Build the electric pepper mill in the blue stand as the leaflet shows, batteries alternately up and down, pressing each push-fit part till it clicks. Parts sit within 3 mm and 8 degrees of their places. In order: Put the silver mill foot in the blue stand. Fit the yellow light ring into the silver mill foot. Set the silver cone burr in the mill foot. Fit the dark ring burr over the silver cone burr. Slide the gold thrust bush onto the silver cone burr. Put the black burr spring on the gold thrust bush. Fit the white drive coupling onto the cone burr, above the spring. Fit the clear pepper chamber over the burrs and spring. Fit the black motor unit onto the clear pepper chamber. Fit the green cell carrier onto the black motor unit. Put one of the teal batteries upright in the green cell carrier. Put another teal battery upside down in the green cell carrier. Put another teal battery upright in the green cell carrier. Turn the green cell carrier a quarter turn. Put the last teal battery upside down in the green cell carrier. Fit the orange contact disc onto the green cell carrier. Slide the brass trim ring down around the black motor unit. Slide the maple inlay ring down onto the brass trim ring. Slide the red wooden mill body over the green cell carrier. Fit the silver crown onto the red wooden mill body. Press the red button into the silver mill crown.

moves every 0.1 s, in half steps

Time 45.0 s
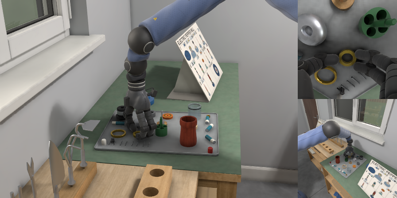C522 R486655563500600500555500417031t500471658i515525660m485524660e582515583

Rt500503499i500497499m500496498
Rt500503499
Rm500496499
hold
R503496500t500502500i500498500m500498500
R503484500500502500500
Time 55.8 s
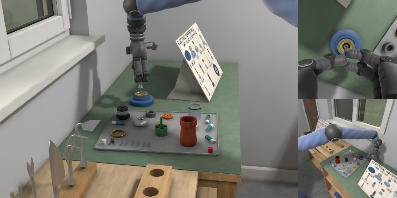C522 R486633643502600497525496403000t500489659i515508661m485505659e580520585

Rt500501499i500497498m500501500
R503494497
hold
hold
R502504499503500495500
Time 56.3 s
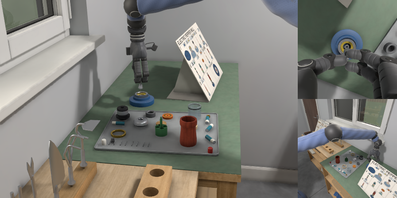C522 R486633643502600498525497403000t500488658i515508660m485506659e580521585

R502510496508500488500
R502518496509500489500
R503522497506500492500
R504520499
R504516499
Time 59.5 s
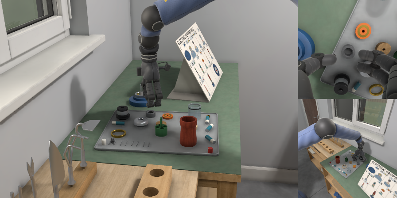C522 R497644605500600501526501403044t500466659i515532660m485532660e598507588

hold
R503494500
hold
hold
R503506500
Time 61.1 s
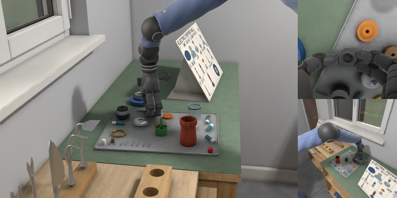C522 R497653605500600500526500403033t500470659i515526660m485527660e596513591

Rt500501500i500499500m500495500
Rt500500499i500498499m500499499
R503498500t500504497i500496497m500497498
Rt500508496i500493497m500494497
Rt500509496i500493497m500494497
Rt500510497i500491497m500492497
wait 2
R503482500t500509496
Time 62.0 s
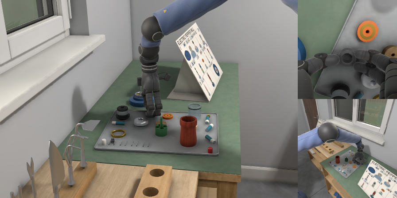C522 R497653605500600500526500403029t500472658i515524661m485524661e596513591

R501466507
R494444529
R487432553
R485430571
R484436580
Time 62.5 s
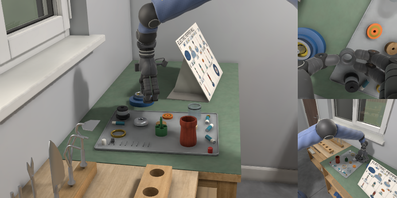C522 R494639616500600500526500403029t500472659i515524661m485524661e595508587

R481442585
R479450586
R479462586501500502500
R482474581
R489492554
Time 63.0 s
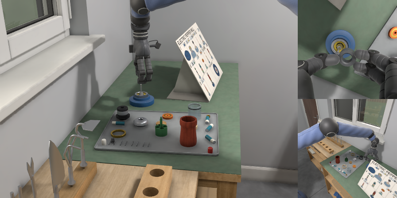C522 R488628639500600499526499403029t500472659i515524661m485524661e586510583

R495506528501500502500
R501506510
hold
hold
hold
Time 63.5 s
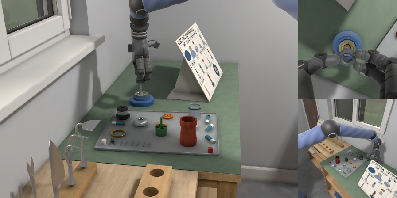C522 R487630643499600499526499403029t500472659i515524661m485524661e584512583

hold
hold
R503502497507500502500
R503510497513500502500
R503522497510500502500
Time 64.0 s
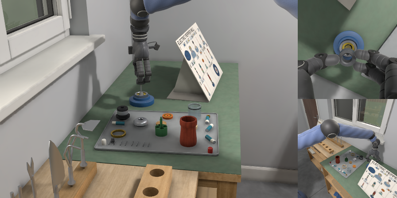C522 R487632643498600505526505404029t500472659i515524661m485524661e585512584

R503536497
R503546500
R503544500
R503532497
R503518497
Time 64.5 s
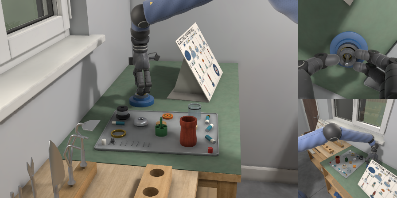C522 R487643643498600506526506404029t500472659i515524661m485524661e585517586

R503510497
R503510497t500509497i500491496m500491496
hold
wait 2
Rt500507497i500493497m500493497
Rt500502499i500498499m500498499
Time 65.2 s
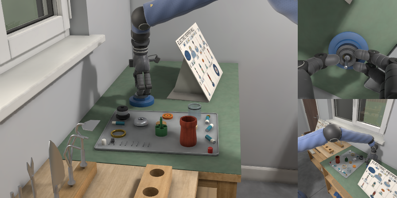C522 R487645643498600506526506404029t500472659i515524661m485524660e584519587

Rt500499500i500501500m500501500
R502494499t500498500i500502500m500502500
R502480499t500496500i500504500m500504500
R503462497t500495500i500505500m500505500
R503434497i500507500m500506500
R504416499t500498500i500505500
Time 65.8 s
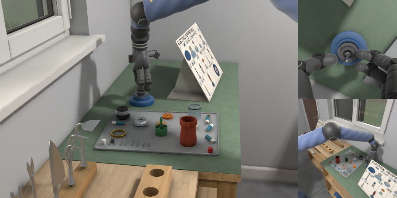C522 R487638643498600506526506404039t500467659i515529661m485529661e585515585

R506426498i500503499
R509452492499502498500t500501500i500494499m500495499
R526478481499506498500t500509500i500489499
R545494467497510497500t500507500e526484506
R564498455497512497500i500495500m500495500e543472508
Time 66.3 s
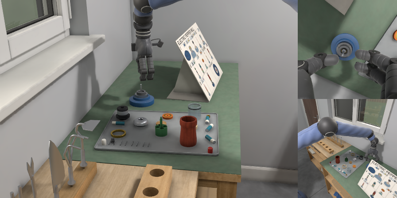C522 R492627639499600505522505403030t500472659i515523660m485526660e591506584

R575498446499512498500t500502500i500497500m500495500e556472513
R581502441497514500500e565480521
R584504441496516498500t500503500m500497500
R587506441496516498500t500504500
R588506440496516498500t500502499i500498500m500498500
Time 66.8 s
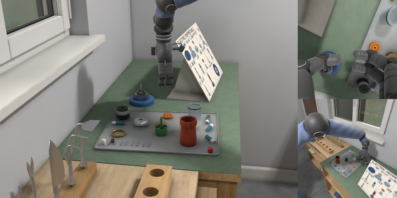C522 R514629624500600504508504400022t500476659i515520660m485521660e614497589

R587504441496514498500t500501500i500500501m500499500
R587504441496514498500t500501499i500499499m500499499
R588506440496516498500t500501500i500501500m500500501
R587506441497516500500t500501500
R584506444497514500500m500501501
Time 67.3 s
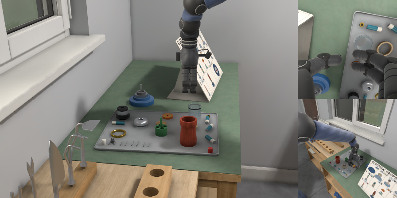C522 R538631608500600502494502400020t500478658i515520660m485520660e637493592

R581506447496514498500
R563506457496512498500
R541508470497506500500
R520526486
R508550493499502498500
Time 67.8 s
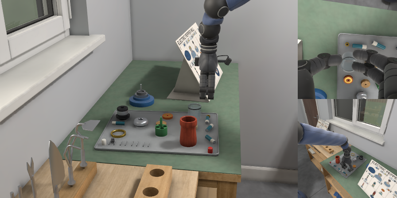C522 R552635598499600500486500401020t500478658i515520660m485521661e649493593

R500554497
R500542500
R502520499
R503510500
hold
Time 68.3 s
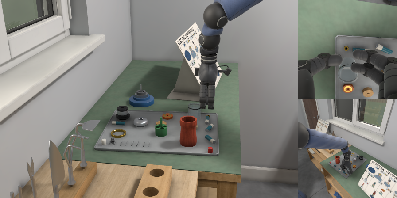C522 R552644597499600500485500401019t500478658i515520660m485518656e646497596

Rm500504505
Rm500504506
Rm500505507
R504514502500496497500m500505508
R504526502502488496500m500506509
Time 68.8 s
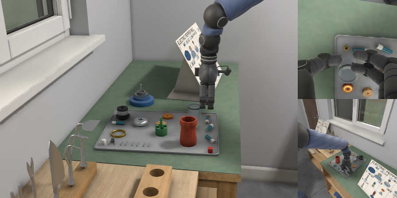C522 R552644598499600499486499401019t500478658i515520660m485518655e646497596

R505546503502486496500m500506510
R504564505502488496500m500508512
R504568507m500511517
R505566509t500503500i500498500m500513520
R503558510501502492500t500505500i500495500m500510520
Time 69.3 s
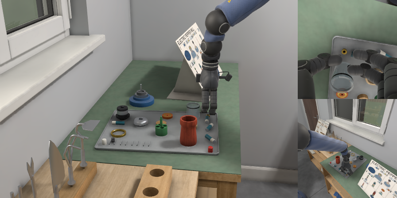C522 R552650597497600501496501400015t500478658i515520660m485511647e643501598

Rt500505500m500497501
Rt500503502i500497501
R505502493t500503501i500497501m500494499
Rt500502501i500497501m500495499
Rt500498501i500502502m500495500
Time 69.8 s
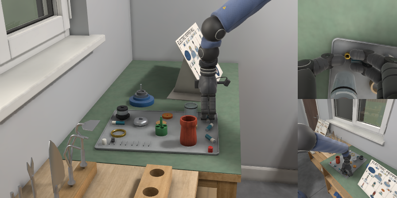C522 R552656598500600501495501400008t500484658i515514659m485516660e640502598

Ri500502501m500495500
Rm500495500
Rm500495500
Rm500495500
Rm500495500
Rt500501500i500501501m500500499
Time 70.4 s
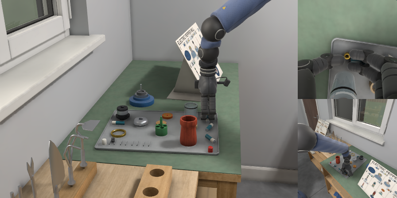C522 R552656598501600500495501400006t500484658i515513658m485511660e640502598

Rt500503499i500500501m500499499
hold
hold
R502484499
R502464499
